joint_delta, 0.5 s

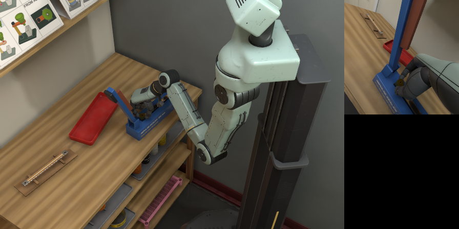R joints 64 6 114 24 -91 -36, 374 -385 94, 0 0 -100, 93 -37 0, 11, tips 20 34 148, 21 77 150, 8 52 88, -13 48 79. Torso joints 690. Base. Camera 405 981 1531, -8 -68 -73, -99 12 0

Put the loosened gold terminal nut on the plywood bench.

R500503504500494503489t500505499i500495499m500500492r500501493
